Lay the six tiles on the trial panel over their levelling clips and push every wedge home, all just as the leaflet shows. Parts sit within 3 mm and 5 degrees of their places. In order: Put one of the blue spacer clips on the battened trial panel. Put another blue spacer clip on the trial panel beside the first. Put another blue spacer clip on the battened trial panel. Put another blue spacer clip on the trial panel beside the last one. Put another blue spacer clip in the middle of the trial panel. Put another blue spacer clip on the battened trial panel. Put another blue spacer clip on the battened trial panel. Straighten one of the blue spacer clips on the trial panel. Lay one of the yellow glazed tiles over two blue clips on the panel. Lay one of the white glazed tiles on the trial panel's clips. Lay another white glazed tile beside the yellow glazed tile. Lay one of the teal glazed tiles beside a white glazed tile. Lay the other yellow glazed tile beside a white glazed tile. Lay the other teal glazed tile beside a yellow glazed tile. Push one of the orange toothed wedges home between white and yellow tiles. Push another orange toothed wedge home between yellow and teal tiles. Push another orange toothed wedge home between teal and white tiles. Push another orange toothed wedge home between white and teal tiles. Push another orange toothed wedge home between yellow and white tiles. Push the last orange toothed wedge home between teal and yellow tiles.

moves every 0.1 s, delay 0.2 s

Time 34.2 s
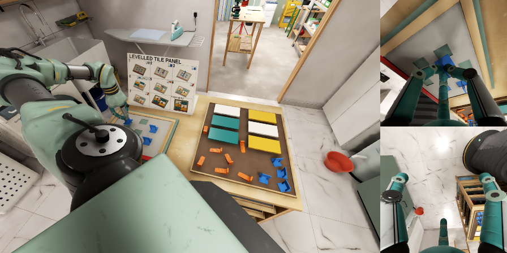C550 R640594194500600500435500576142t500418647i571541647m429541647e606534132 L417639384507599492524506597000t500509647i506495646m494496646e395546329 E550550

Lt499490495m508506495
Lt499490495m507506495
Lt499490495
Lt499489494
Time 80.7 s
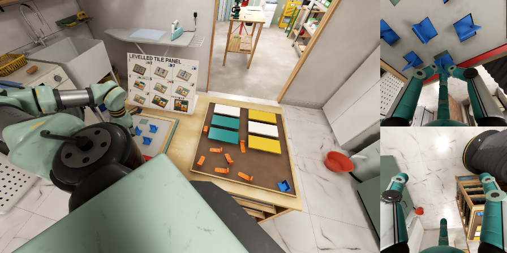C550 R640593194500600500435500576142t500418647i571541647m429541647e606534133 L427641352492599493597506476000t500510647i506496646m494496646e385556311 E550550

hold
Lt499490495i489508493
Lt499490495
Lt499490495
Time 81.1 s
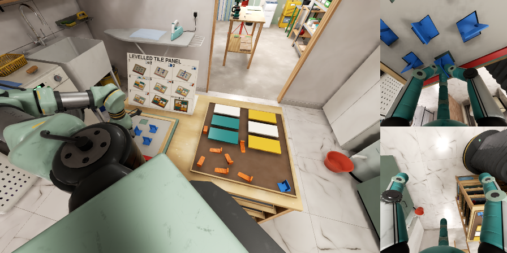C550 R640593194500600500435500576142t500418647i571541647m429541647e606534132 L426643352492599493597506476000t500509647i505495646m494495646e385557310 E550550

Lt499490495
Lt499490495
Lt499490495
Lt499490495
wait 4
L500499499
hold
hold
L500499499
hold
hold
L499503500500500499500
L499506500500500498500
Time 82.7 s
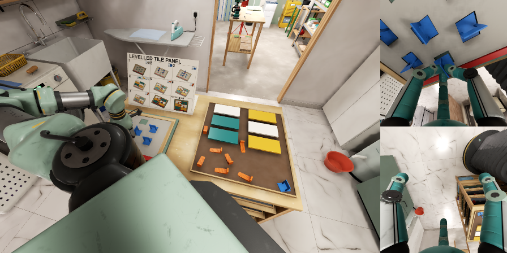C550 R640593194500600500435500576142t500418647i571541647m429541647e606534132 L426643352492599493597506476000t500509647i505495646m494495646e385557311 E550550

L499506500
L500503499500501499500
L502501501e501504502
L504500502
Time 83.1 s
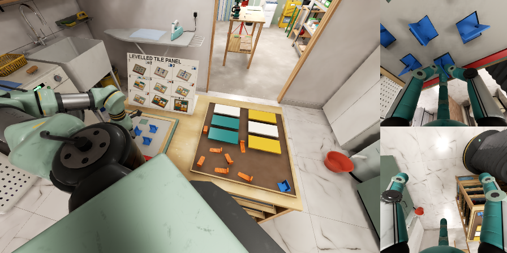C550 R640593194500600500435500576142t500418647i571541647m429541647e606534132 L426645352493600493597505476000t500509647i505495646m494495646e385557310 E550550

L502500501502500497500
L499501499504500494500
L496502497505500492500
L496503497505500492500t499493497i492506495m508505496
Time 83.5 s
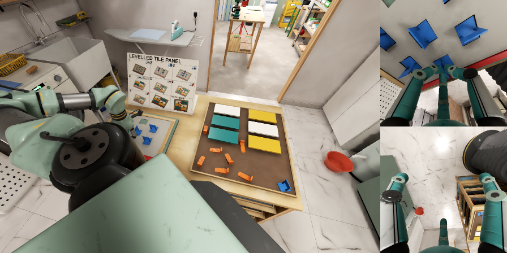C550 R640593194500600500435500576142t500418647i571541647m429541647e606533132 L427645353494600494597504475000t500509646i505495646m494495646e385558311 E550550

L496502497503500494500t500498499i497502498m503502498
L496501498t500501500i501500500m499500500
Lt500502500i502499500m498499500
Lt500503500i503499500m497499500
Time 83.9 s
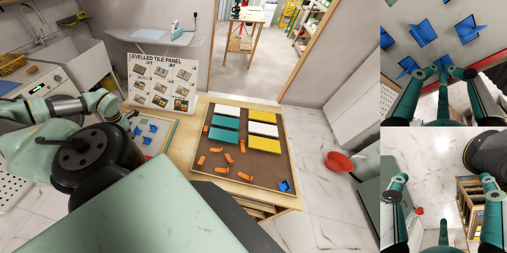C550 R640593194500600500435500576142t500418647i571541647m429541647e606533133 L426646353504600499597496475002t500510647i506494646m493495647e383561303 E550550

Lt500504500i504498500m496498500
Lt500507500i508497500m494497500
Lt500505500
hold
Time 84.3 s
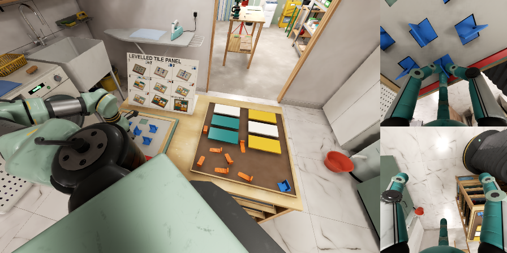C550 R640593194500600500435500576142t500418647i571541647m429541647e606533132 L426646352504600499597496475007t500513647i508493646m491493646e382561302 E550550

L499499499
L499497499i501500500m499500500
L499493499
L502487499e499499497
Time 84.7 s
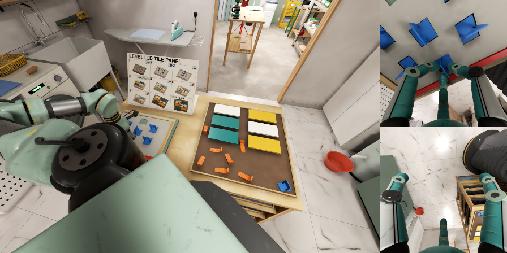C550 R640593194500600500435500576142t500418647i571541647m429541647e606533132 L426646352504600499597496475019t500518647i515491646m486491647e382561302 E550550

L508481499500499500500e500496501
L519480499e501497506
L532486497500498500500
L548492496500498500500
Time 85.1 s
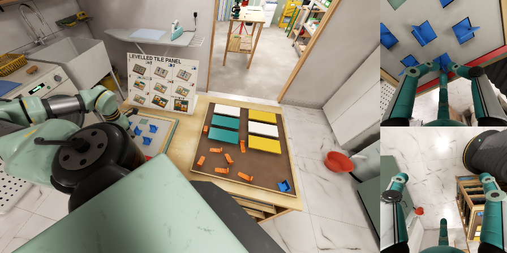C550 R640593194500600500435500576142t500418647i571541647m429541647e606533132 L427643352504600499597496475019t500518647i515491646m485491647e382560301 E550550

L561497495500497501500
L569498494500497501500e527507556
L573499493500496500500e536502564
L573498491500496500500e546488571
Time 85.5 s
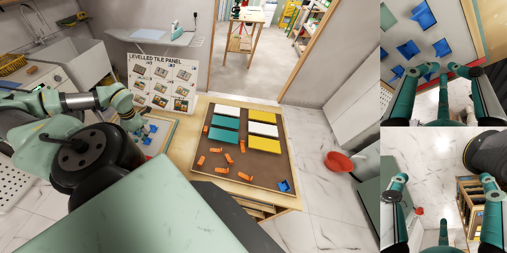C550 R640594194500600500435500576142t500418647i571541647m429541647e606533133 L446639351503600500598497478019t500518647i515491646m485491647e386560312 E550550

L572498488500496500500e559479575
L572499485500496500500
L573500484499496499500
L573499484499496499500
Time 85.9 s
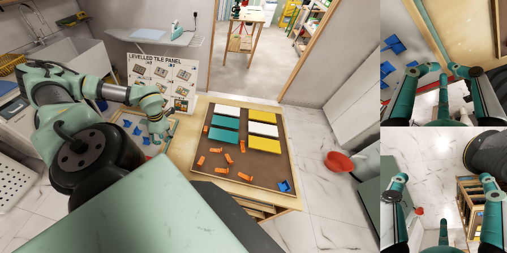C550 R640593194500600500435500576142t500418647i571541647m429541647e606534132 L472639348502600500599498483019t500518647i515491646m485491647e402557337 E550550

L571498483500496500500
L571498482500496500500
L570499480500496500500
L570499479500496500500
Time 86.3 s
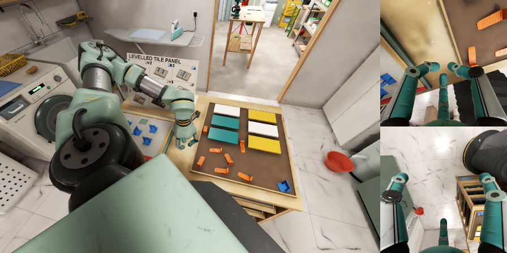C550 R640594193500600500435500576142t500418647i571541647m429541647e606534132 L499639342502600500599498488019t500518647i515491646m485491647e431554358 E550550

L569499477500496500500
L569498476500496500500e584503503
L569498475500496499500
L568498474500496499500
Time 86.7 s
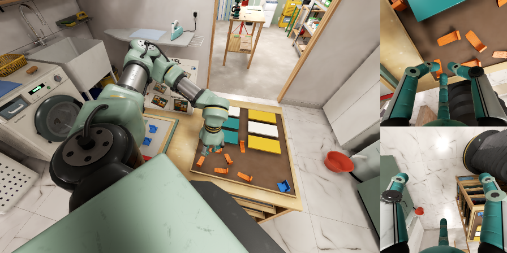C550 R640594193500600500435500576142t500418647i571541647m429541647e605534132 L524639334501600500600499493019t500518647i515491646m485491647e463555366 E550550

L567499473500496500500
L566499472500496500500
L566499470500497500500
L566499469500497500500
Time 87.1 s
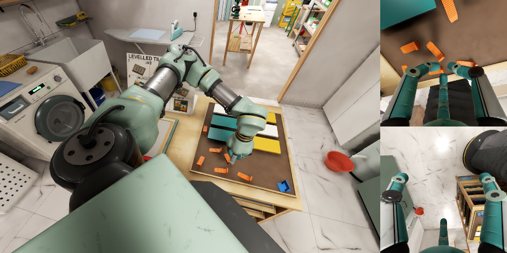C550 R640594193500600500435500576142t500418647i571541647m429541647e605534132 L550639325500600500600500498019t500518647i515491646m485491647e491557364 E550550

L565499467500496500500
L563498467500496499500
L559498468500496499500
L551499472
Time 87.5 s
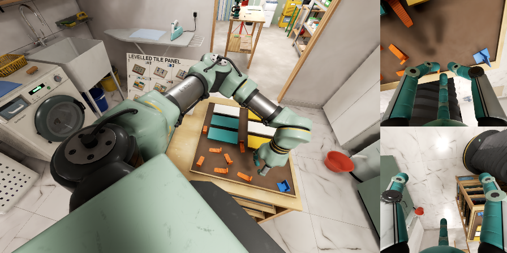C550 R639594193500600500435500576142t500418647i571541647m429541647e605534132 L575639314499600500600501503019t500518647i515491646m485491647e516559353 E550550

L540501477500498499500
L526503484
L513505491500499499500
L504505497
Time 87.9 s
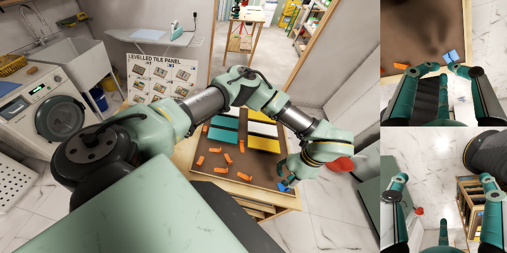C550 R639594194500600500435500576142t500418647i571541647m429541647e604534132 L593640304500600500600500506019t500518647i515491646m485491647e533561340 E550550

L500503500
hold
hold
hold
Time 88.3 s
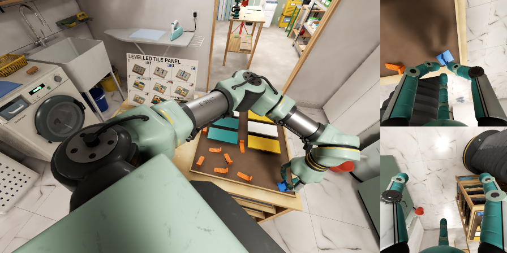C550 R639594194500600500435500576142t500418647i571541647m429541647e605534132 L595642303500600500600500507019t500518647i515491646m485491647e536563336 E550550

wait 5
L497498501
hold
hold
hold
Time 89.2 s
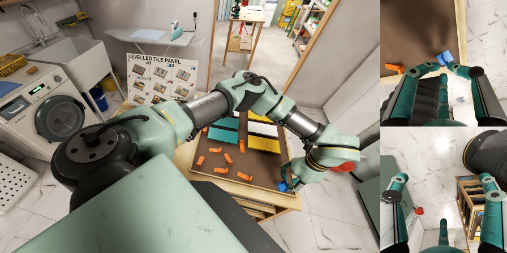C550 R639594194500600500435500576142t500418647i571541647m429541647e605534132 L595642302500600500600500506019t500518647i515491646m485491647e536563336 E550550

L499508500500499500500
L499516499500498500500t500495500i497502500m503502500
L498519498t500494500i496502500m504503500
L498515499t500494500i496502500
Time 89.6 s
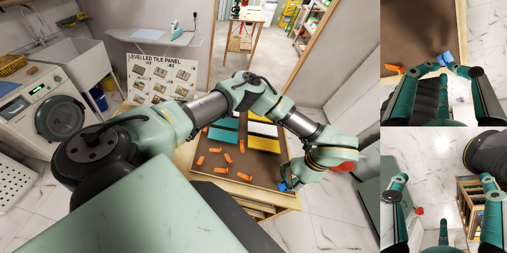C550 R639594194500600500435500576142t500418647i571541647m429541647e605534132 L595642303500600500600500507019t500518647i515491646m485491647e536563336 E550550

L499508500t500494500i496503500m504503500
Lt500494500i496503500m504503500
Lt500496500i496503500m504503500
Lt500500499i495503500m500500499
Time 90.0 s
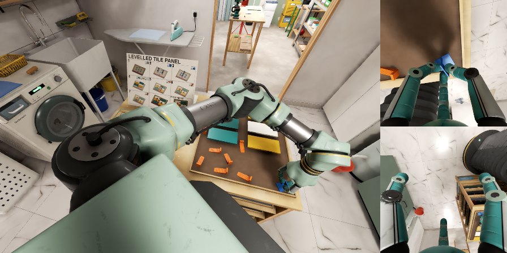C550 R639594194500600500435500576142t500418647i571541647m429541647e605534132 L595649302500600500600500508007t500510647i511493647m490494647e536568335 E550550

Li495504499
L498498500i494504499m499500499
L498494500t500493498i497503498m506504498
L497487501t500489496i494505495m510506496
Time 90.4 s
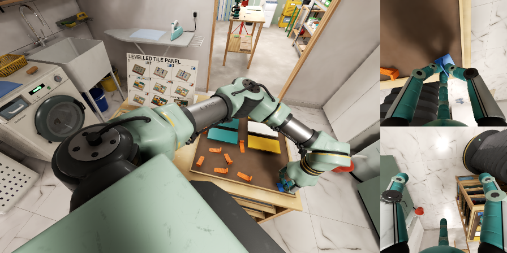C550 R639594194500600500435500576142t500418647i571541647m429541647e605534132 L595649302500600500600500508005t500511647i507495647m490494646e536568335 E550550

L493476503t500487494i492506493m513508494
L487467507500501500500i491507493m510508494
L475463513i491508493
L462466520499502501500t500490495m508508494
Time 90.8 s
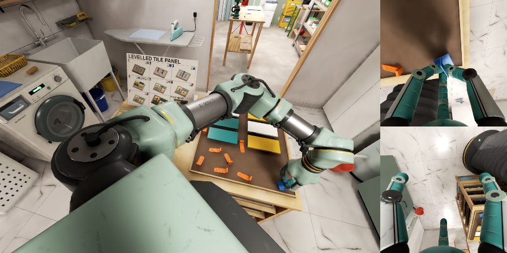C550 R639594194500600500435500576142t500418647i571541647m429541647e604534132 L594643303500600500600500508001t500509647i506495647m494494646e535565336 E550550

L449476528499503501500
L440486533499504501500
L434494536499504502500
L432497536499504502500
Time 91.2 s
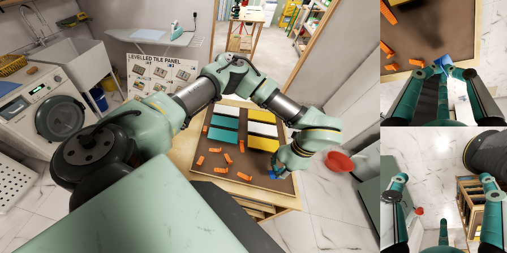C550 R639594194500600500435500576142t500418647i571541647m429541647e605534132 L580633311500600499600500505000t500509647i506495646m494495646e525556347 E550550

L432499536499504502500i492508494m508509494
L433499536499504501500
L433499537499504501500
L433499537499503501500
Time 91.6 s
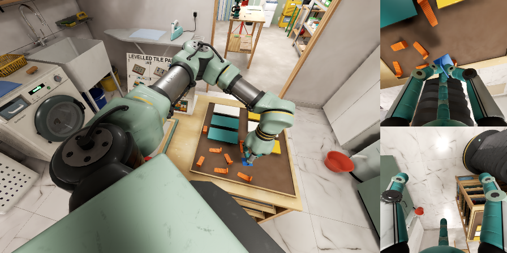C550 R639594193500600500435500576142t500418647i571541647m429541647e605534132 L559632322499600498600501501000t500509647i506495646m494495646e503553360 E550550

L432499537499503502500
L432499536499504502500i493509494m507510494
L433499536499504502500
L433499536499504501500
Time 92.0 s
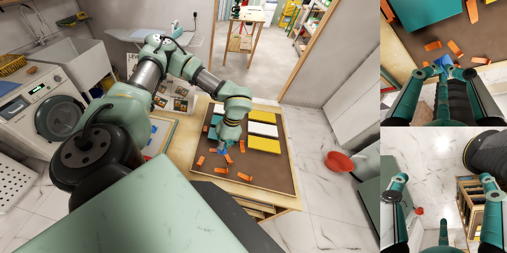C550 R640594193500600500435500576142t500418647i571541647m429541647e605534132 L532632337497600497600503496000t500509647i506495646m494495646e476551366 E550550

L433499536499504501500
L433499536500504501500
L433500536500504501500
L433499537500504501500
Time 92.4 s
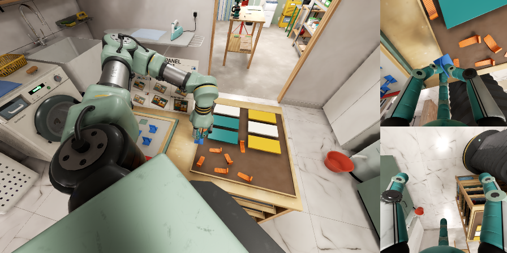C550 R640594193500600500435500576142t500418647i571541647m429541647e605534132 L508632350496600496599503490000t500509647i506496646m493496646e447550364 E550550

L433499537499504501500
L433499537499504502500i494509495
L434499536499504502500
L434499536499504501500
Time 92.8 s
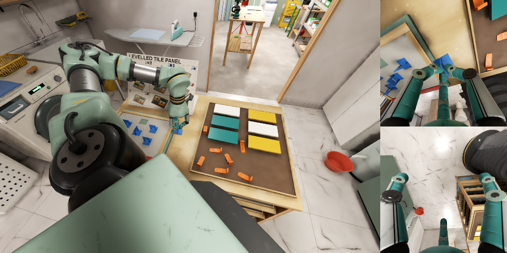C550 R640594193500600500435500576142t500418647i571541647m429541647e606534132 L484632364495600495599504486000t500509647i506496646m493496646e423552354 E550550

L434499535499504501500e470510473
L434500535500504501500
L437504534500504501500
L441509532500504501500
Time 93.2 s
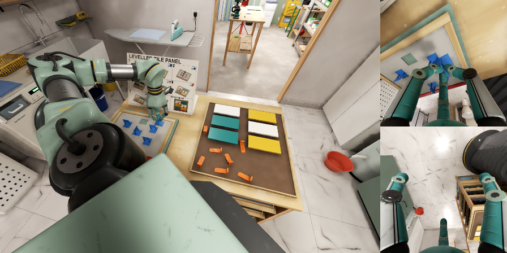C550 R640594193500600500435500576142t500418647i571541647m429541647e606534132 L462632375494600494598505482000t500509647i507496646m494496646e408555343 E550550

L451518526
L463524519500502501500
L478523511i495509495m506510494
L489517505
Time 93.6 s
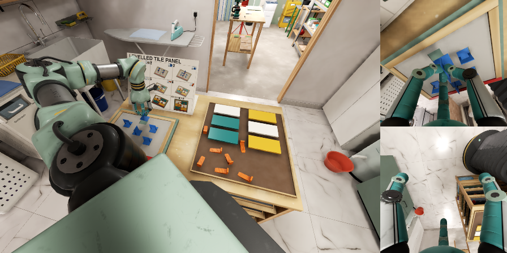C550 R640593193500600500435500576142t500418647i571541647m429541647e606534132 L441635387493600493597505477000t500509647i507496646m494496646e403557338 E550550

L496509501
Le501504500
L500499499501501500500
hold
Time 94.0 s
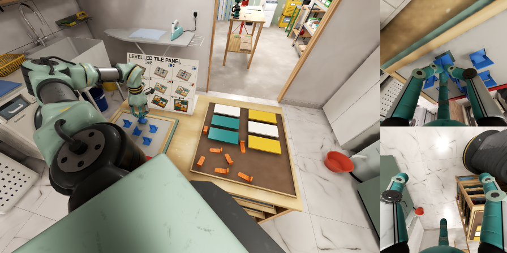C550 R640593193500600500435500576142t500418647i571541647m429541647e606534132 L435643390493599493597506476001t500509647i507496646m493496646e404557339 E550550

hold
hold
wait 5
L501499498
Lt501488494i494508495m505509495
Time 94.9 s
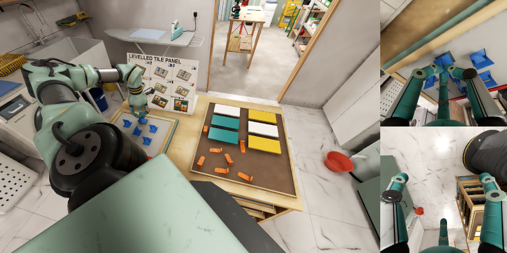C550 R640593193500600500435500576142t500418647i571541647m429541647e606534132 L435643391492600494597506476001t500509647i507496646m493496646e404558339 E550550

L501499498
hold
hold
hold
L499502498499499498500
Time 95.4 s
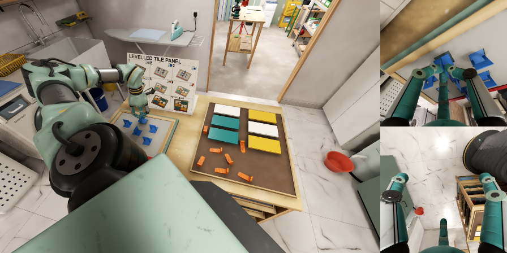C550 R640593193500600500435500576142t500418647i571541647m429541647e606534132 L435643390492600494597506476001t500509647i507496646m493496646e404558339 E550550

L499505498499499497500
L499505499499499497500
L500503499e503496504
L503501501
L505500501501500499500
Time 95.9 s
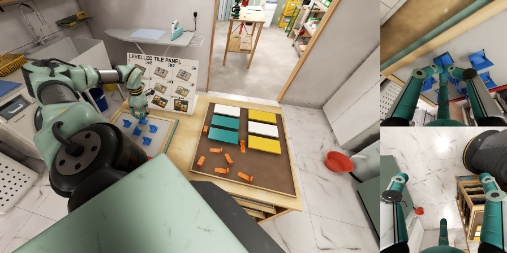C550 R640593193500600500435500576142t500418647i571541647m429541647e606534132 L435645390495600492597503476001t500509647i506496646m493496646e404558339 E550550

L503500501502500497500
L499500498504500494500
L497502497505500492500
L496502497505500492500t501491496i496506497m505506497
